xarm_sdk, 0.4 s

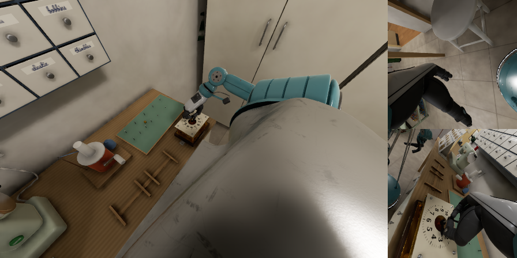R 335 -382 874, 13 1 -99, 48 88 7, 2, tips 19 34 106, 18 57 108, 6 45 62. L 103 306 611, -63 -10 -77, -52 -68 51, 96, tips 15 12 123, 21 -106 124, 4 -106 125. Base. Camera 103 -59 1364, 31 -46 -83, -83 -56 0
right.set_servo_cartesian([335.1, -382.5, 873.5, 176.1, 6.4, 151.1])
right.set_gripper_position(22)
right.move_thumb(18.8, 33.7, 106.2)
right.move_index(18.4, 57.2, 107.9)
right.move_middle(6.2, 45.2, 62.2)
left.set_servo_cartesian([102.8, 305.9, 611.0, 146.1, 22.6, -51.5])
left.set_gripper_position(850)
left.move_thumb(15.2, 11.9, 123.1)
left.move_index(21.2, -105.6, 124.2)
left.move_middle(4.1, -106.2, 125.3)
base.move(0.0, 0.0, 0.0)

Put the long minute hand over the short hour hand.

right.set_servo_cartesian([335.3, -382.3, 869.3, 177.0, 5.9, 153.7])
right.set_gripper_position(0)
right.move_thumb(18.9, 37.3, 104.6)
right.move_index(19.7, 50.7, 104.2)
right.move_middle(6.2, 45.3, 62.1)
left.set_servo_cartesian([102.9, 305.8, 611.0, 146.1, 22.6, -51.5])
base.move(-0.1, -0.1, 0.0)
